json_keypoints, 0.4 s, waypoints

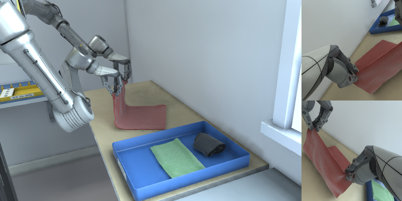R 446 110 173, 15 -1 -99, 99 -6 15, 0, tips 17 39 135, 28 54 136, 9 55 137, -11 51 132. L 550 298 173, 13 -9 -99, -82 56 -15, 1, tips 16 -34 134, 25 -51 134, 5 -52 136, -11 -51 131. Base. Camera 198 -1016 571, 32 87 -37, 93 -37 -6
{"right": {"points": [427.6, 111.3, 292.0, 435.9, 110.3, 171.8, 455.6, 109.1, 174.9], "thumb": [16.6, 39.2, 135.0], "index": [27.7, 53.7, 135.6], "middle": [9.0, 55.3, 137.3], "ring": [-11.1, 51.3, 131.6]}, "left": {"points": [535.2, 308.7, 291.7, 541.9, 304.1, 171.5, 558.8, 292.6, 174.6], "thumb": [15.9, -34.2, 134.0], "index": [24.6, -50.5, 134.4], "middle": [5.3, -51.6, 135.9], "ring": [-11.2, -51.1, 131.5]}, "base": [0.0, 0.0, 0.000]}

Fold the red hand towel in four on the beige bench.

{"right": {"points": [423.7, 113.7, 286.6, 431.2, 112.9, 166.4, 451.0, 111.8, 169.3], "thumb": [20.7, 70.8, 120.8], "index": [20.2, 36.5, 128.1], "middle": [5.8, 42.6, 130.6]}, "left": {"points": [532.2, 311.0, 285.7, 538.0, 307.2, 165.5, 554.4, 296.0, 168.3], "thumb": [18.6, -62.7, 123.0], "index": [20.3, -36.2, 128.0], "middle": [5.4, -42.1, 130.7]}}
